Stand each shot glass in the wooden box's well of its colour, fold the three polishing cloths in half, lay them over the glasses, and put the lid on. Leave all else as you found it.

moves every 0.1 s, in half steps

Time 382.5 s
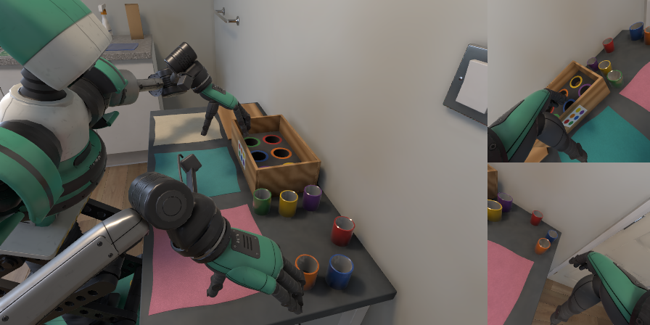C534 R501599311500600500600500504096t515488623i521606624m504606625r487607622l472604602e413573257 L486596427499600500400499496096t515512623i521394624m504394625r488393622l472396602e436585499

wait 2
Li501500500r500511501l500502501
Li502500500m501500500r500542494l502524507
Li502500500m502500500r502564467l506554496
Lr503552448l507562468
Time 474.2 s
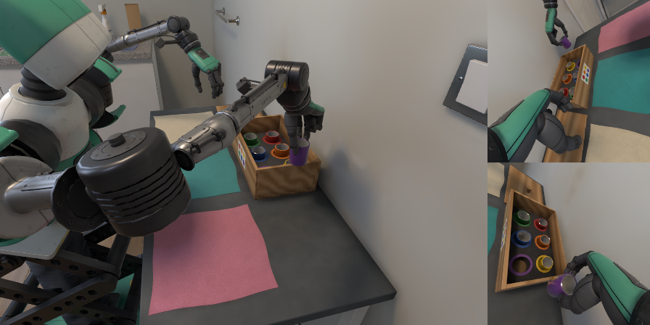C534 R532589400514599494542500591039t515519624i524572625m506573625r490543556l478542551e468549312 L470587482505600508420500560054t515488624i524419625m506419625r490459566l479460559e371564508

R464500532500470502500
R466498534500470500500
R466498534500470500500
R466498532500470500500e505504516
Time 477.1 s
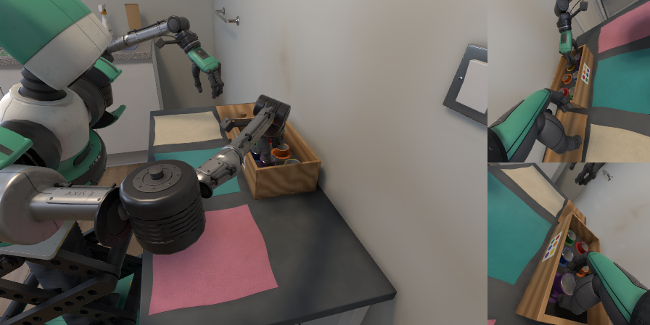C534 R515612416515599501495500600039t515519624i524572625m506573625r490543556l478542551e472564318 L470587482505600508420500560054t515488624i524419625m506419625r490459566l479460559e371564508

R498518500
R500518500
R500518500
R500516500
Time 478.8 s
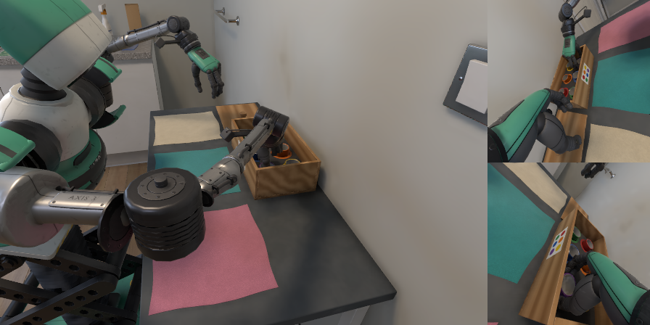C534 R515618416515599501495500600050t515513625i525578625m506579625r490542557l478541552e473567318 L470587482505600508420500560054t515488624i524419625m506419625r490459566l479460559e371564508

Rr500498507l501498505
Rr500499504l500499503
Rr500500504l500500502
Rr500500502l500500502
Rr500500502
Rr500500502l501500502
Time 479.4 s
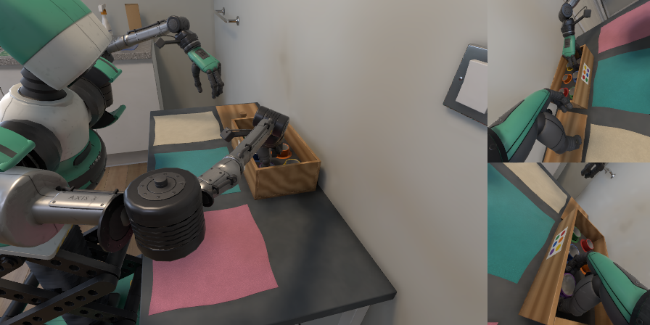C534 R515618416515599501495500600054t515512624i524581625m506581625r490541564l478539558e473567318 L470587482505600508420500560054t515488624i524419625m506419625r490459566l479460559e371564508

Rl501500502
R498496500
R498490500r500499501e500488500
R500480500l500500501
R500468500
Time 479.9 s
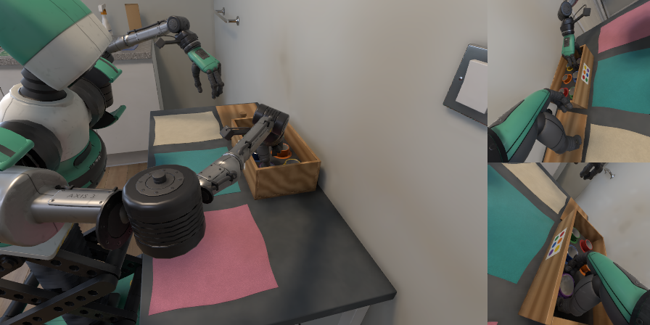C534 R515616416515599501495500600054t515512624i524581625m506581625r490540566l479539559e473565318 L470587482505600508420500560054t515488624i524419625m506419625r490459566l479460559e371564508

R500458500
R500452500
R498452500
R498452500
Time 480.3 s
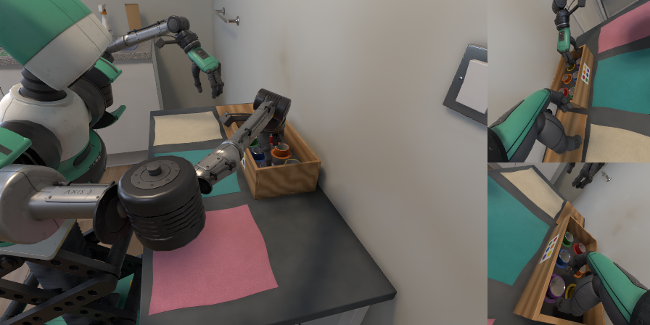C534 R515607416515599501495500600054t515512624i524581625m506581625r490540566l478539560e472562318 L470587482505600508420500560054t515488624i524419625m506419625r490459566l479460559e371564508

R500460500e498478504
R500472500
R500484500
hold
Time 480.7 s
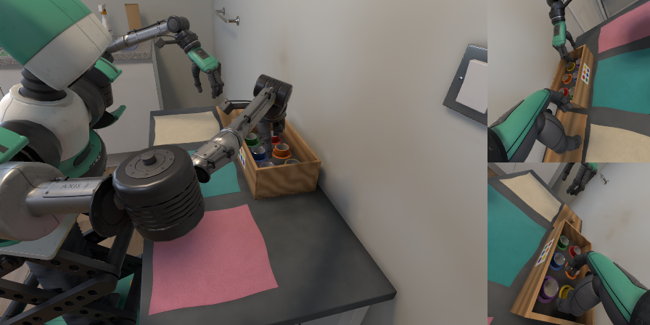C534 R515600416515599501495500600054t515512624i524581625m506581625r490540566l478539560e472559319 L470587482505600508420500560054t515488624i524419625m506419625r490459566l479460559e371564508

hold
hold
R498492500e500510500 L498494500e498490500
R496476500500500498500e498526504 L498478500e492464498
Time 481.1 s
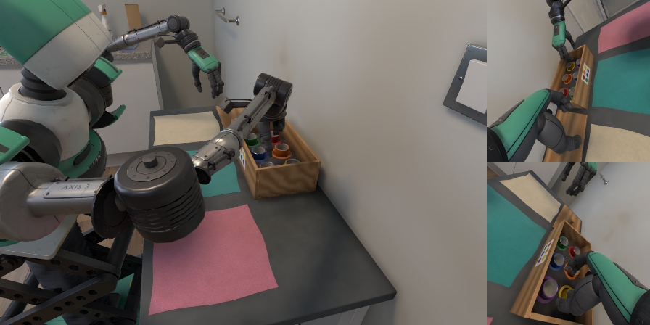C534 R515599416515599501495500600054t515512624i524581625m506581625r490540566l478539560e472559319 L469586482505600508420500560054t515488624i524419625m506419625r490459566l479460559e371564508

R496458498e493526512 L496460500e486438497
R498446498e487518521 L496448498500500498500e488428499
R498442500e483506527 L498442498e492430502
R500452500e483494527 L500448500e496436502
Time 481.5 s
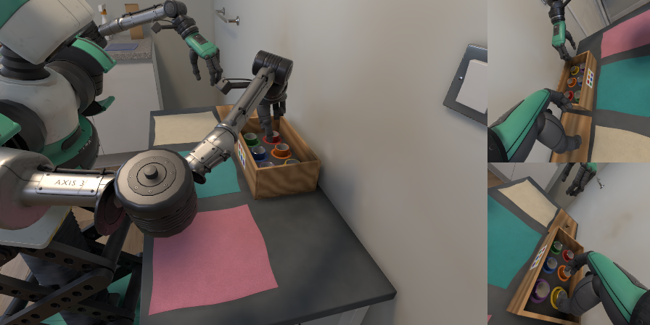C534 R515587416516599501495499600054t515512624i524581625m506581625r490540566l478539560e470563323 L469575481506599508420500560054t515488624i524419625m506419625r490459566l479460559e369550508

R502462500e483488523 L502460500e496442502
R502468500e483488521 L502466500e498448502
R500470500e481490523 L502468500e498450502
R500478500e479492525 L502474500500500502500e498448502
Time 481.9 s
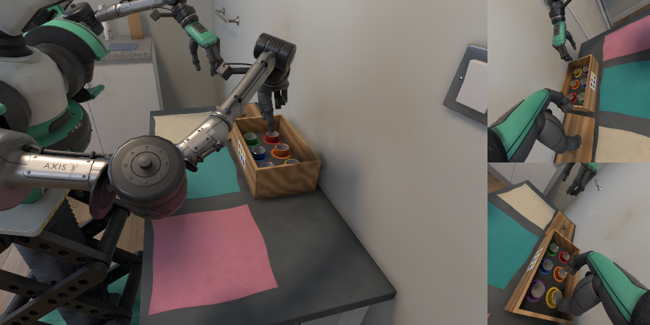C534 R515580416516599501495500600054t515512624i524581625m506581625r490540566l478539560e466560327 L469568482506600508420500560054t515488624i524419625m506419625r490459566l479460559e369539508

R500492500500500502500e483504523 L502488500e498460502
R502504500e491510516 L502500500e498482500
hold
hold
